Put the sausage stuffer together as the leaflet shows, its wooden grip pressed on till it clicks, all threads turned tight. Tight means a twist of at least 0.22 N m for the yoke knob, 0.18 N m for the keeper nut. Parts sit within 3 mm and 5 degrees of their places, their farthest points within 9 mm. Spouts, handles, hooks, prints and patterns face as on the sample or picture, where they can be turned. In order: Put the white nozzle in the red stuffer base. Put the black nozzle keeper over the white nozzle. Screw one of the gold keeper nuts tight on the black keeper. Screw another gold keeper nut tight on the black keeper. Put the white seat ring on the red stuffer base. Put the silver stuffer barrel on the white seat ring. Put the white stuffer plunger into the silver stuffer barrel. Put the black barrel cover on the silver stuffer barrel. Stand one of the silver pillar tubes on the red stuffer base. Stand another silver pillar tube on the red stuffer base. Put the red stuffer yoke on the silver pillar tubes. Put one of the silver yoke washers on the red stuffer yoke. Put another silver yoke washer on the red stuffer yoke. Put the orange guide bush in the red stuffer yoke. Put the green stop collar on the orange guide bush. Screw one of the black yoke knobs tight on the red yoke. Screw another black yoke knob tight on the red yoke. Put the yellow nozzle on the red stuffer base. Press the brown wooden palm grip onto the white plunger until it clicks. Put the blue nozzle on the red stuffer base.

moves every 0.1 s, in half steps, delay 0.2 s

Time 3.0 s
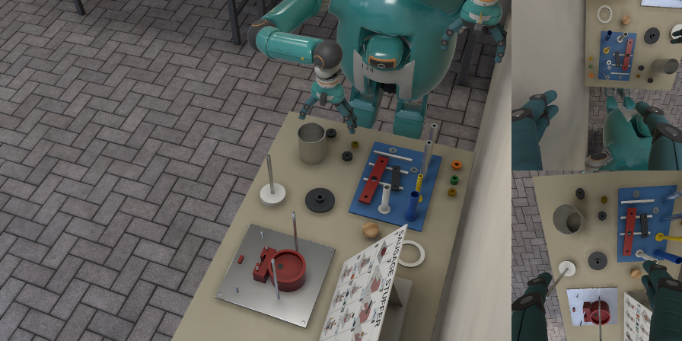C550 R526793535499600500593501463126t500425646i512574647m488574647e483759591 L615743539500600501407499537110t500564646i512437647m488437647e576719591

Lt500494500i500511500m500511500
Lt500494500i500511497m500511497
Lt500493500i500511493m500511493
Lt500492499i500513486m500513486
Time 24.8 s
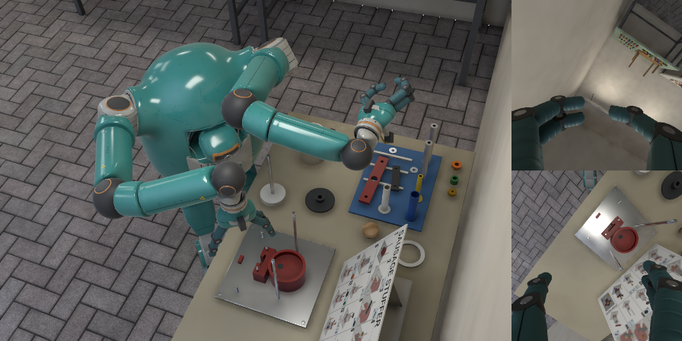C550 R468789438499600500592501540126t500425646i512574647m488574647e398755447 L563744515545493589426554541030t500524630i512477631m488477631e471741498

L500498500454506403500
L500500500452506402500e500542491
L501502498451508404500
L500500500453508405500
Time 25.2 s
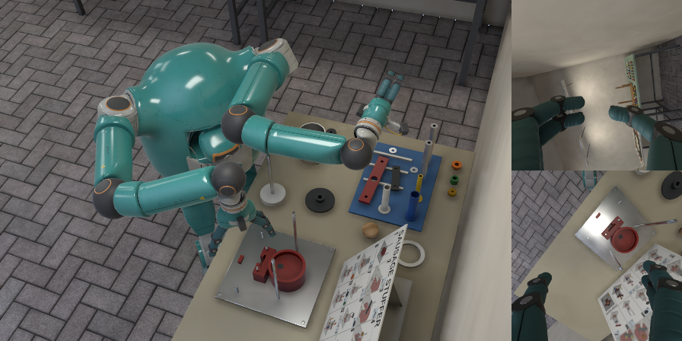C550 R468789438499600500592501540126t500425646i512574647m488574647e398755447 L563744515545493589486598514030t500524630i512477631m488477631e470751496

L498500499454506403500
L498500499452506402500e505540494
L500500500453508405500
L500500500453508405500
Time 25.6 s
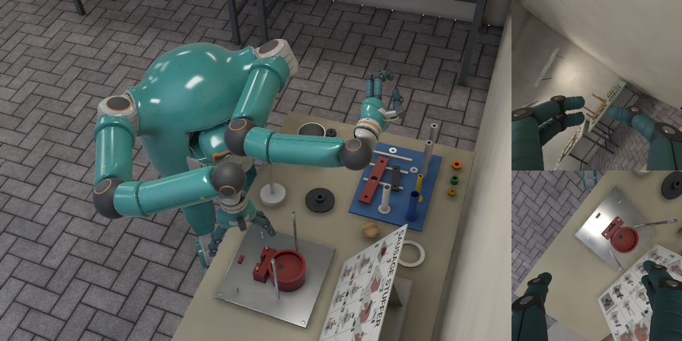C550 R468789438499600500592501540126t500425646i512574647m488574647e398755447 L563744515545493589555580478030t500524630i512477631m488477631e470761494

L500500500452508402500
L500500500452506402500
L500500500451506404500e516536499
L500500500456506411500
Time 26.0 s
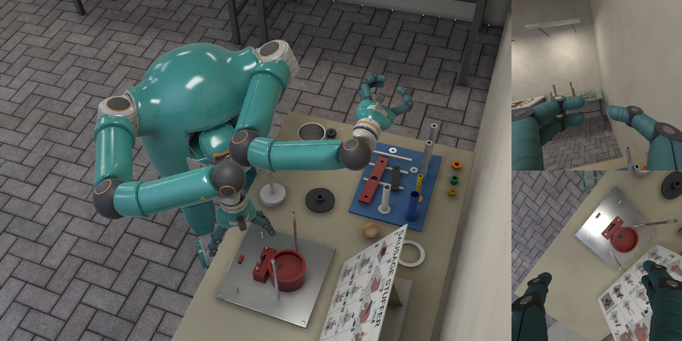C550 R468789438499600500592501540126t500425646i512574647m488574647e398755447 L563744515546493589589511455030t500524630i512477631m488477631e472770493

L500500500472504445500
L501502498491502482500
hold
hold
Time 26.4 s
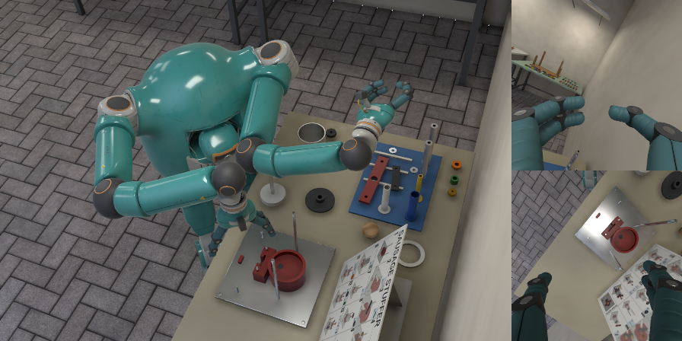C550 R468790438499600500592501540126t500425646i512574647m488574647e398755447 L563744515545494589578455457030t500524630i512477631m488477631e475777493

L499500502500500500500
Le509518500
Le522540500
Le531550501
Le535548502
